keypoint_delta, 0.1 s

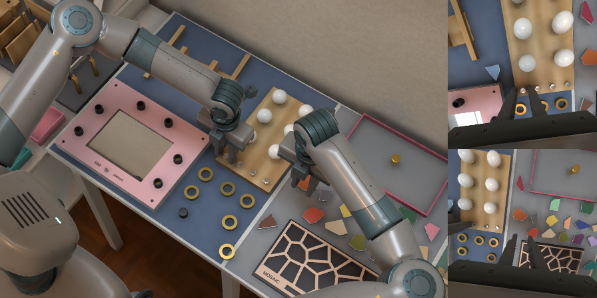R 160 1333 612, 0 100 0, 82 0 -58, 28. L -17 1411 735, -1 100 0, 82 1 -58, 28. Base. Camera 2226, -1 88 47, 100 2 0

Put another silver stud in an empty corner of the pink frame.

R500500500 L501500500482500512516500488 B500500500
